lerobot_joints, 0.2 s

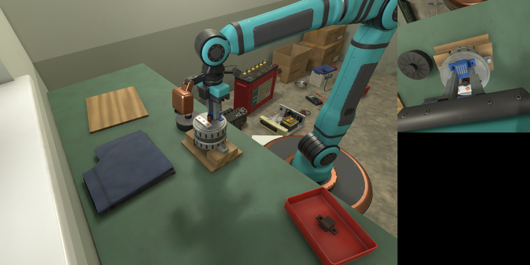R joints 42 -8 108 0 80 -22, 442 -341 962, 0 0 -100, 34 94 0, 23. Base. Camera 959 -13 1391, -61 -47 -64, -57 82 -7
{"j1.pos": 41.7, "j2.pos": -8.0, "j3.pos": 107.7, "j4.pos": 0.0, "j5.pos": 80.4, "j6.pos": -21.8, "grip.pos": 21, "forward.pos": 0.0, "left.pos": 0.0, "turn_left.pos": 0.0}

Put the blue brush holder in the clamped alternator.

{"j1.pos": 41.7, "j2.pos": -8.0, "j3.pos": 107.7, "j4.pos": 0.0, "j5.pos": 80.3, "j6.pos": -21.8, "grip.pos": 44, "forward.pos": 0.0, "left.pos": -0.1, "turn_left.pos": 0.0}
